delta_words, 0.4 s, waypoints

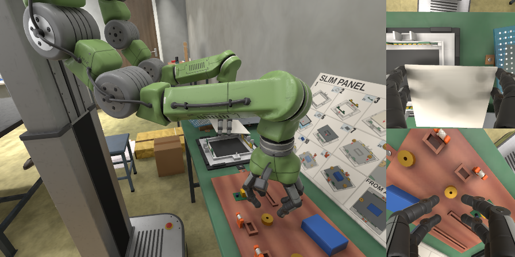R 151 355 337, 5 100 7, -82 0 57, 34, tips 18 -25 147, 18 25 147, -18 25 146, -18 -25 147. L 84 349 766, -16 99 -1, -15 -1 99, 126, tips 18 78 144, 18 -78 144, -18 -77 145, -18 78 144. Base. Camera 411, -3 42 91, 100 8 0

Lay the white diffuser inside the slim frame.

R right 0 close 1t500500500i500500499m500500500r500500500 L left 13 down 7 near 90 tipnear 1 ccw 1 tipleft 2 close 4t500480506i500530507m500530507r500470507 B500500500
